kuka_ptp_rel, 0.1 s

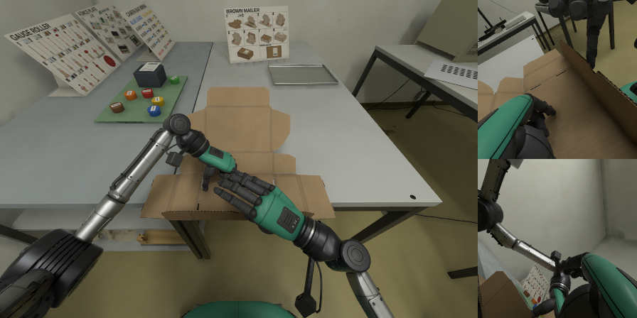R joints -16 18 -12 135 99 -38 -97, 375 6 833, 57 69 -45, 7 51 86, 96, tips 20 -16 122, 21 106 124, 4 106 126, -13 107 122, -28 103 103. L joints 48 20 -33 91 72 -95 -45, 474 45 735, -21 1 -98, 0 100 1, 62, tips 15 6 124, 15 -99 126, 6 -43 75, -10 -40 66, -21 -39 60. Torso joints 151. Base. Head 0 34. Camera 193 0 1186, 66 0 -75, 0 -100 0

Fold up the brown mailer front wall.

R: PTP_REL {A1 0.05, A2 -0.09, A3 -0.02, A4 -0.10, A5 0.01, A6 0.02, A7 -0.14}
R: GRIP(92.2)
R: SET_thumb({thumb_x -1.1, thumb_y 0.8, thumb_z 0.1})
L: PTP_REL {A1 0.03, A2 -0.02, A3 -0.01, A4 -0.09, A5 0.00, A6 0.00, A7 -0.04}
L: GRIP(48.0)
